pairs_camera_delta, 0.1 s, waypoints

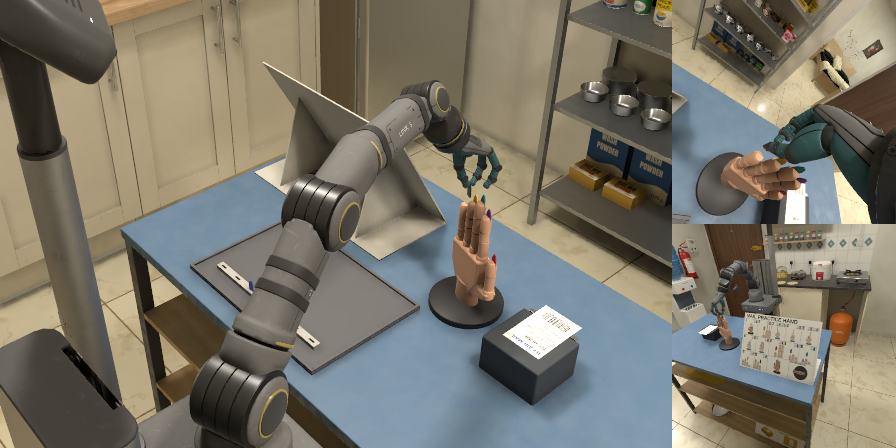R 232 -71 1541, 1 80 59, 92 -24 31, 9, tips 18 36 104, 18 48 103, 4 68 106. Base. Camera 1111, 0 -80 -59

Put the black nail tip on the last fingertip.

position x=+0 y=+10 z=+2 rotation rx=-0.1 ry=-4.4 rz=-0.8 grip=-9 thumb thumb_x=+0 thumb_y=+4 thumb_z=-1 index index_x=+1 index_y=-2 index_z=-1 middle middle_x=+0 middle_y=+0 middle_z=+0 | base forward=+0 left=-1 turn_left=+0.0
